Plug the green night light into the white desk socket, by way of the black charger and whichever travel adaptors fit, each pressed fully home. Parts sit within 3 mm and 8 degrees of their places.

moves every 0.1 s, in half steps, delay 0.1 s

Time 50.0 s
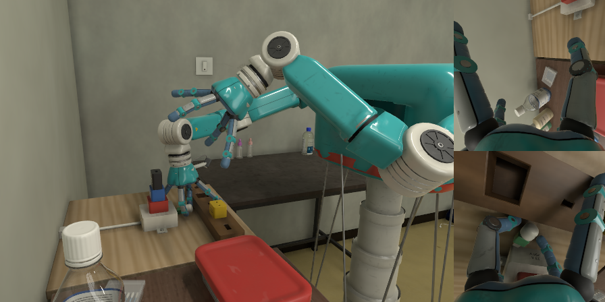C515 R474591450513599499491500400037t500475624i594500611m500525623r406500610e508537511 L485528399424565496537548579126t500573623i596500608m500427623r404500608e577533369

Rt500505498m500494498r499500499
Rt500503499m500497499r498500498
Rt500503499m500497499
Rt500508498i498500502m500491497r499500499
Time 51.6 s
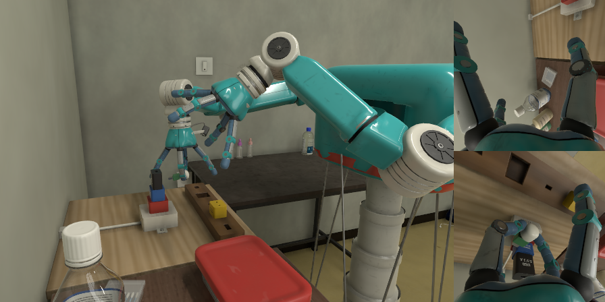C515 R472564449505599491505491401018t500485623i579500620m500516623r417500618e504527514 L485528400424564497537547580126t500573623i596500608m500427623r404500608e577533369

R488412493479460528500i496500502m500485493 L501526520516506504500
R486416491480460531500r501500500 L500540530521510506500
R486420491481460533500i499500500 L499550536524512505500
R485426490484462537500i499500500 L497556542524512505500
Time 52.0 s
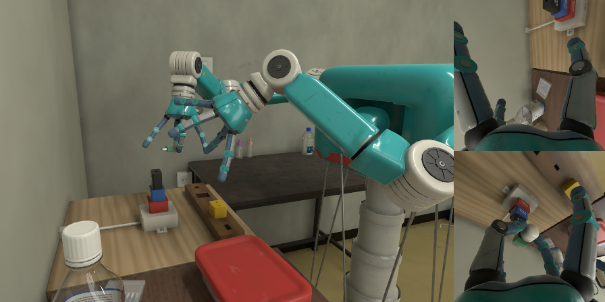C515 R468544446487595473541480411018t500485623i576500622m500516623r419500620e501519522 L484537406422561512542536583126t500573623i596500608m500427623r404500608e580543370

R483432489486462537500r503500501 L492556544524510505500e516552525
R481438489486464537500 L488550544525510503500e512544530
R481450489488466538500r504500502 L485540541523510502500
R483472489492468540500 L480526535518510503500
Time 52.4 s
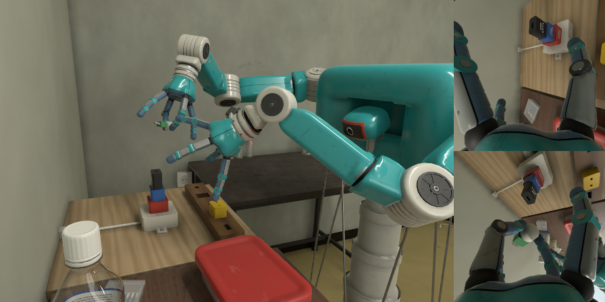C515 R463532444472587460565486425018t500485623i575500622m500516623r422500620e501516526 L482547414422557527547524585126t500573623i596500608m500427623r404500608e582550374

R483492489492470540500 L474516531515508501500
R488514491494472538500 L469502527508504501500
R493528495496476535500 L469494525
R498528499497482526500 L478492519
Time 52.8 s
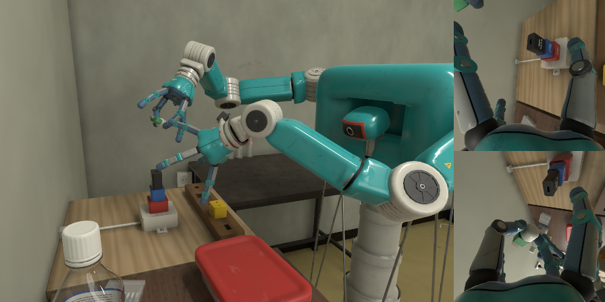C515 R460532441459575448581505442018t500485623i575500622m500516623r424500622e501519532 L476550421423553535550516585126t500573623i596500608m500427623r404500608e580551379

R502520501497488518500 L487494512
R502510501 L494496504
hold
R502498501500500500500
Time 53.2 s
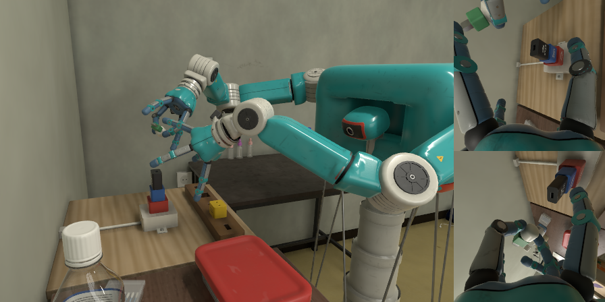C515 R459536441454569444584513448018t500485623i575500622m500516623r424500622e502524536 L473550423423553535550517585126t500573623i596500608m500427623r404500608e578548382

hold
L501496503
L493498506
L483498511
L475496514
L473494515
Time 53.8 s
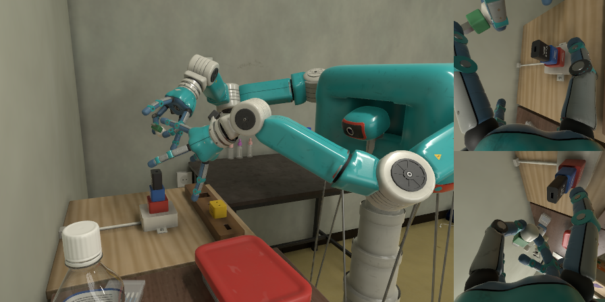C515 R459536441454569444584513448018t500485623i575500622m500516623r424500622e502524536 L471550424423553535550516585126t500573623i596500608m500427623r404500608e576546384

L475498510
L480506501
L484512492
L487518489
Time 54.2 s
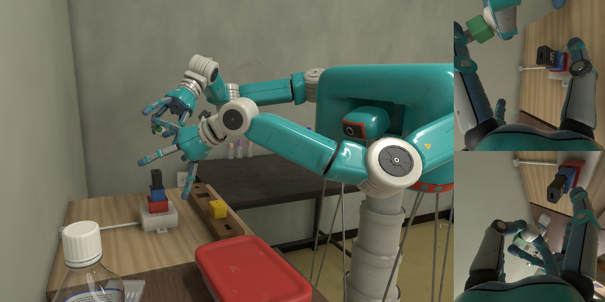C515 R459536441454569444584513448018t500485623i575500622m500516623r424500622e502524536 L465550426423553535550517585126t500573623i596500608m500427623r404500608e573542387

L491522490
L494524493i499500501
L495526496e502510511
Rt500504498m500494497r501500500 L498524499
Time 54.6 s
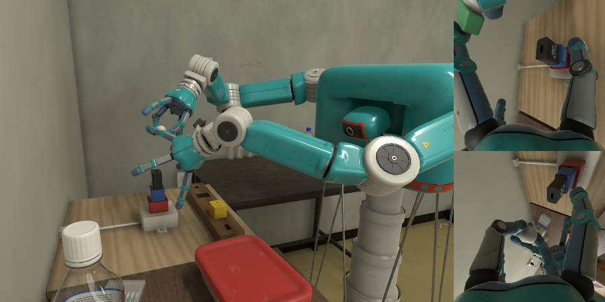C515 R459536441454569444584513448002t500492620i575500622m500507619r424500622e502524536 L462556423423553535550517585126t500573623i597500608m500427623r404500608e573542389

Rt500501500m500499500 L503514499
Rt500493504i521500487m500509505r480500487 L506502496
Rt500497502i520500488m500504503r480500488
Rt500495503m500506504r485500490
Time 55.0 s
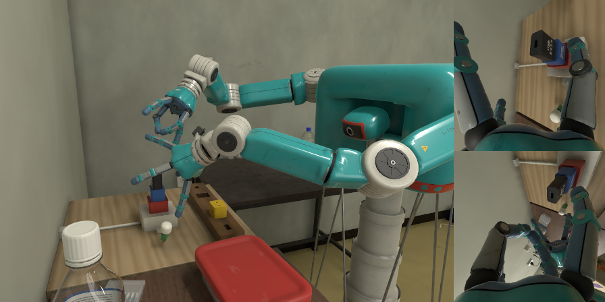C515 R459536441454569444584513448001t500492620i580500620m500506619r420500620e502524536 L462559423423553535550517585126t500573623i596500609m500427623r404500608e573544389

Ri506500495r494500495
Ri503500497
Rr497500497
hold
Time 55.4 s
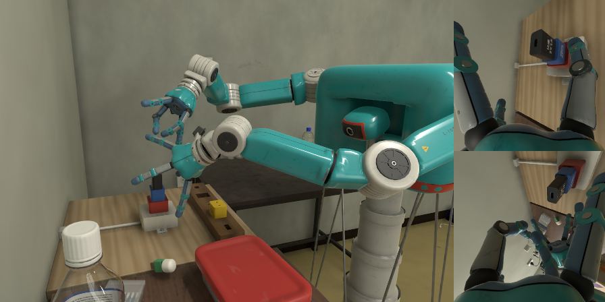C515 R459536441454569444584513448011t500487623i595500610m500512623r406500610e502524536 L462559423423553535550517585126t500573623i596500609m500427623r404500608e573544389

hold
Ri502500498m500501500r498500498
hold
Ri502500498
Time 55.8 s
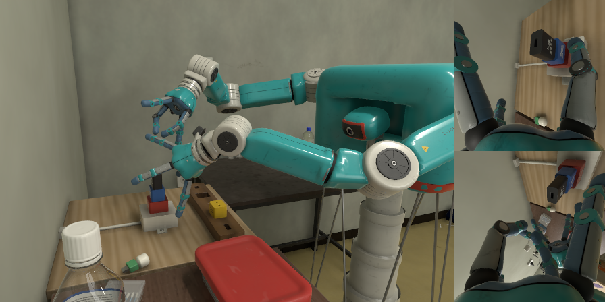C515 R459536441454569444584513448012t500487623i593500611m500512623r406500611e502524536 L462559423423553535550517585126t500573623i596500609m500427623r404500608e573544389

hold
Ri502500498
L505498498 B500500499
R500496504i502500498 B501500496
R501496509500502500500i504500496 L508496496500498500500 B502500493
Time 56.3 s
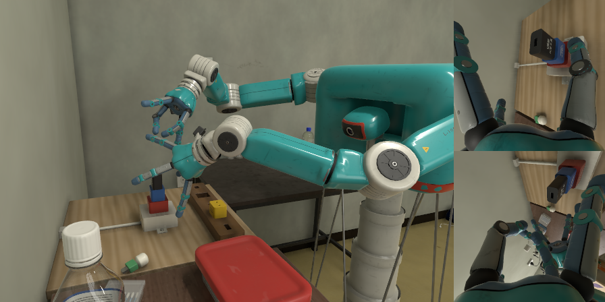C515 R459536441454569444584513448012t500487623i592500612m500513623r406500611e502524536 L463559422423553535550517585126t500573623i596500609m500427623r404500608e574544389

R499498515 L507496498 B503500490
R501496515500502500500 L512496496 B503500488
R502496513500502500500 L513496492500498500500 B504499487
R500496513 L515498486500496500500 B504499485
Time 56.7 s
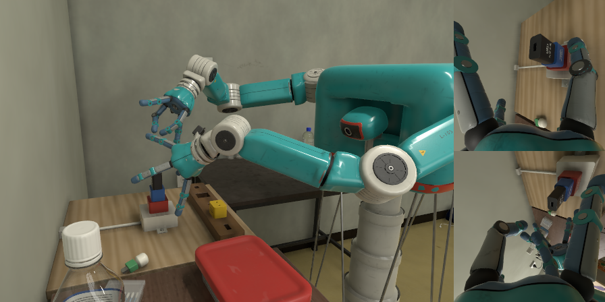C515 R457536447452569446582513444012t500487623i592500612m500513623r406500611e503524540 L462559425424553536552516584126t500573623i596500609m500427623r404500608e572545388

R498496512500502500500 L516498482500496500500 B505498484
R501496511 L520498477500494500500 B506497483
R500496508 L521496473500494500500 B506496483
R500498508 L523498469500492500500 B506495482
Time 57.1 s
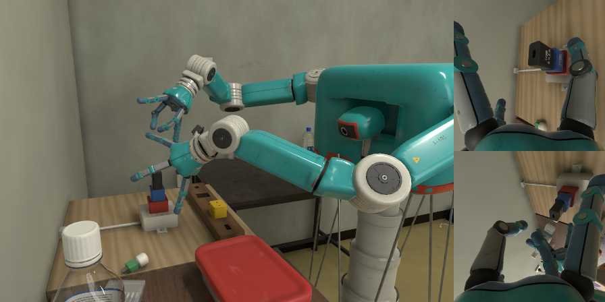C515 R454536456449569449578513439012t500487623i592500612m500513623r406500611e505524546 L461559427424553538553516583126t500573623i596500609m500427623r404500608e568549385

R502498509 L526496468499492502500 B506495481
R500498508500502500500 L527496466500492500500e522526479 B507493482
L528496461500492500500 B507493480
R499496506 L527498463500492500500 B507492481
